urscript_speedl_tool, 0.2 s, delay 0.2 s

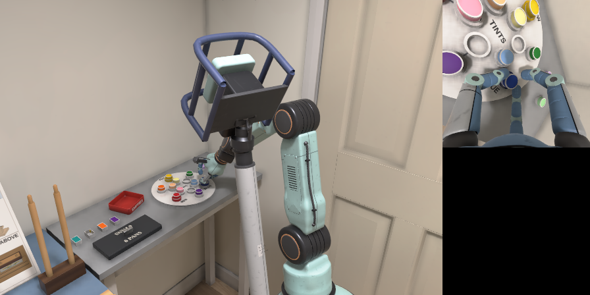R -74 744 1318, -47 76 44, 31 -33 89, 27, tips 0 -23 147, 16 9 145, -20 12 146. Base. Camera 787, 0 42 91, 100 0 0

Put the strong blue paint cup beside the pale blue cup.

speedl(in_tool([-0.002, -0.001, 0.002, 0.00, 0.00, 0.00]), a=5)
rq_move(233)
set_thumb([0.000, 0.000, 0.000])
set_index([0.000, 0.000, 0.000])
set_middle([0.000, 0.000, 0.000])
set_base([0.000, 0.000, 0.00])
